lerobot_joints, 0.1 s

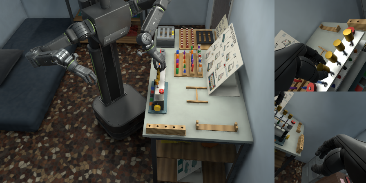R joints 140 105 -118 123 94 -56 -3, 440 -367 291, 31 14 -94, 85 40 34, 21, tips 13 22 105, 20 56 105, 6 57 105, -8 34 55, -18 32 50. L joints 124 8 -125 99 85 -69 113, 534 14 212, -1 -2 -100, -91 -42 2, 14, tips 12 -27 105, 20 -53 106, 5 -53 106, -8 -35 48, -18 -35 44. Torso joints 700. Base. Camera 1363 -713 1190, -57 39 -72, 62 78 -7
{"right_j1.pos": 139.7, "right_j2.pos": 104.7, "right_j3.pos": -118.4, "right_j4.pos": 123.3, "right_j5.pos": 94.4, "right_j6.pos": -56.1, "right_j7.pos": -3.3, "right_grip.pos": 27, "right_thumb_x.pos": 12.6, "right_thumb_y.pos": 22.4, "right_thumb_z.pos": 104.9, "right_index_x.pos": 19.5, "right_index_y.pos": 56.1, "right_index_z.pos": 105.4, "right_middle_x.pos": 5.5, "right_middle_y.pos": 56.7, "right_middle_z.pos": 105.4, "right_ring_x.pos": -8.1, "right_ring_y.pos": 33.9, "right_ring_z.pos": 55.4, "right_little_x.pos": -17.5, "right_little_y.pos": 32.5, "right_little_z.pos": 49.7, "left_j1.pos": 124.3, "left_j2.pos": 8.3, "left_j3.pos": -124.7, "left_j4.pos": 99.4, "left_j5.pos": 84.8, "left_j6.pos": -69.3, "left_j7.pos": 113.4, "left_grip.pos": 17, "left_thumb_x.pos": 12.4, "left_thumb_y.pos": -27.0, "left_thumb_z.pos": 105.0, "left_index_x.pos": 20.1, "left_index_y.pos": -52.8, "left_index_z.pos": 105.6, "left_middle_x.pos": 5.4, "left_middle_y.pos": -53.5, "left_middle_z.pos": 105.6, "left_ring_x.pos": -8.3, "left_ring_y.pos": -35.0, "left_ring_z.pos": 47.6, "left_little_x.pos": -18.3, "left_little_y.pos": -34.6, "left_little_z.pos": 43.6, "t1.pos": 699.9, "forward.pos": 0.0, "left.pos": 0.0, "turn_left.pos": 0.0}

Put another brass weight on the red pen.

{"right_j1.pos": 139.7, "right_j2.pos": 104.6, "right_j3.pos": -118.4, "right_j4.pos": 123.3, "right_j5.pos": 94.4, "right_j6.pos": -56.0, "right_j7.pos": -3.3, "right_grip.pos": 27, "right_thumb_x.pos": 12.6, "right_thumb_y.pos": 22.5, "right_thumb_z.pos": 104.9, "right_index_x.pos": 19.4, "right_index_y.pos": 56.2, "right_index_z.pos": 105.8, "right_middle_x.pos": 5.5, "right_middle_y.pos": 57.4, "right_middle_z.pos": 105.3, "right_ring_x.pos": -8.1, "right_ring_y.pos": 33.9, "right_ring_z.pos": 55.7, "right_little_x.pos": -18.2, "right_little_y.pos": 32.5, "right_little_z.pos": 49.0, "left_j1.pos": 124.1, "left_j2.pos": 8.3, "left_j3.pos": -124.8, "left_j4.pos": 99.4, "left_j5.pos": 84.6, "left_j6.pos": -69.2, "left_j7.pos": 113.5, "left_grip.pos": 16, "left_thumb_x.pos": 12.4, "left_thumb_y.pos": -26.0, "left_thumb_z.pos": 105.0, "left_index_x.pos": 20.1, "left_index_y.pos": -53.8, "left_index_z.pos": 105.6, "left_middle_x.pos": 5.4, "left_middle_y.pos": -54.5, "left_middle_z.pos": 105.6, "left_ring_x.pos": -8.3, "left_ring_y.pos": -34.0, "left_ring_z.pos": 47.6, "left_little_x.pos": -18.0, "left_little_y.pos": -34.7, "left_little_z.pos": 43.7, "t1.pos": 699.9, "forward.pos": 0.0, "left.pos": 0.0, "turn_left.pos": 0.0}
